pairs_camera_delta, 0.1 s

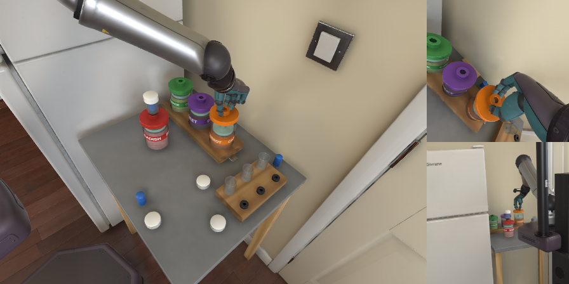R 36 -100 706, -7 66 75, 56 -59 58, 22, tips 16 26 124, 23 64 126, 6 63 125, -10 43 56, -22 42 51. Camera 630, 7 -67 -74

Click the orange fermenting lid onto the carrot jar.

position x=+1 y=+3 z=+1 grip=-15 thumb thumb_x=+4 thumb_y=+24 thumb_z=-8 index index_x=-2 index_y=-17 index_z=-6 middle middle_x=+0 middle_y=-8 middle_z=-3 ring ring_x=+0 ring_y=+0 ring_z=-1 little little_x=+1 little_y=-1 little_z=+1
